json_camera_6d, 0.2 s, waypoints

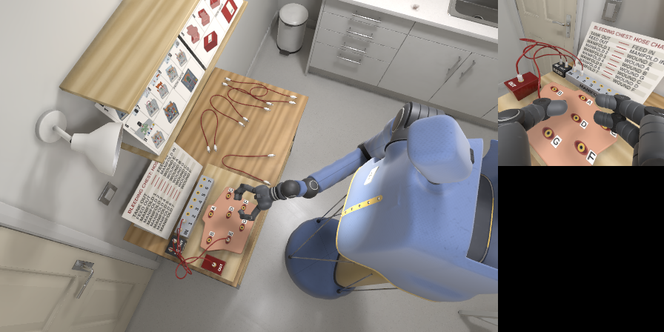R -51 179 1461, -85 31 42, -21 -94 28, 41, tips 0 -33 159, 15 31 160, -15 31 160. Base. Camera 2438, 0 -38 -93
{"arm": {"position": [-0.051, 0.179, 1.461], "rotation": [-0.483, -0.152, -0.862, -0.207, -0.937, 0.281], "gripper": 0.041, "thumb": [0.000, -0.033, 0.159], "index": [0.015, 0.031, 0.160], "middle": [-0.015, 0.031, 0.160]}, "base": [0.000, 0.000, 0.000]}

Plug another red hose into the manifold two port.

{"arm": {"position": [-0.035, 0.125, 1.476], "rotation": [-0.603, -0.148, -0.784, -0.151, -0.944, 0.294], "gripper": 0.042, "thumb": [0.000, -0.033, 0.159], "index": [0.015, 0.032, 0.160], "middle": [-0.015, 0.032, 0.160]}, "base": [0.000, 0.000, 0.000]}
